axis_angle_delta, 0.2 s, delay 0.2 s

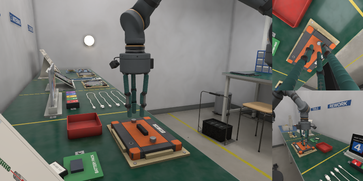R 569 -19 71, 0 0 -100, 43 -90 0, 32. Base. Camera 398 581 286, 26 -94 -22, -96 -27 0

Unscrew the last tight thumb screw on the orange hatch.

position: 0.7 -1.0 -0.1; rotation: -0.01 -0.02 -1.00 26.6
base: 0.0 0.0 0.0
